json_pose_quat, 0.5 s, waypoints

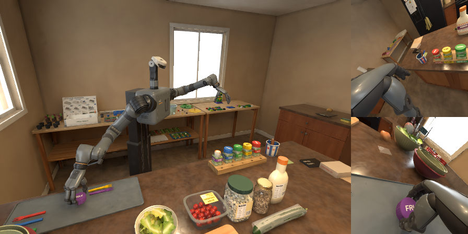R -6 -688 51, 1 1 -100, 14 -99 -1, 50, tips 17 13 124, 26 79 124, 6 79 124, -13 40 63. L 513 382 358, 1 -1 -100, -100 0 -1, 96, tips 17 13 122, 29 -106 123, 6 -107 125, -18 -107 121. Base. Camera 683 -1132 701, -35 88 -32, 93 38 1
{"right": {"position": [-0.006, -0.688, 0.051], "rotation": [0.004, -0.997, -0.071, -0.006], "gripper": 0.050, "thumb": [0.017, 0.013, 0.124], "index": [0.026, 0.079, 0.124], "middle": [0.006, 0.079, 0.124], "ring": [-0.013, 0.040, 0.063]}, "left": {"position": [0.513, 0.382, 0.358], "rotation": [0.001, 0.706, -0.708, 0.005], "gripper": 0.096, "thumb": [0.017, 0.013, 0.122], "index": [0.029, -0.106, 0.123], "middle": [0.006, -0.107, 0.125], "ring": [-0.018, -0.107, 0.121]}, "base": [0.000, 0.000, 0.000]}

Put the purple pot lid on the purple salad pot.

{"right": {"position": [0.108, -0.647, 0.117], "rotation": [0.005, -0.949, -0.314, -0.007], "gripper": 0.034, "thumb": [0.018, 0.029, 0.122], "index": [0.025, 0.070, 0.123], "middle": [0.006, 0.070, 0.122], "ring": [-0.013, 0.041, 0.057]}}
